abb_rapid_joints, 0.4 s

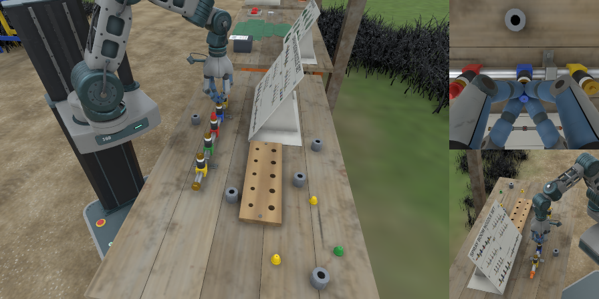R joints -2 -84 21 102 0 57 -1, 250 391 119, 0 -1 -100, 5 100 -1, 9, tips 0 -14 157, 14 0 158, 0 14 157, -14 0 158. Torso joints 586. Base. Camera 943 -108 588, -61 46 -65, 61 79 -2
MoveAbsJ [-2.1,-84.1,21.3,102.3,-0.4,56.8,-0.8], vmax, fine, tool0;
g_MoveTo 9.3;
Set_thumb [0.0,-14.1,157.0];
Set_index [14.2,0.0,157.5];
Set_middle [0.0,14.2,156.9];
Set_ring [-13.8,0.0,157.6];
Set_torso [586.1];
Set_base [0.0,0.0,0.0];

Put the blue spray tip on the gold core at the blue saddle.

MoveAbsJ [-1.9,-84.3,22.0,102.8,-0.4,55.4,-0.8], vmax, fine, tool0;
g_MoveTo 5.5;
Set_thumb [0.0,-15.1,157.0];
Set_index [15.2,0.0,157.5];
Set_middle [0.0,13.2,156.9];
Set_ring [-13.8,0.0,158.6];
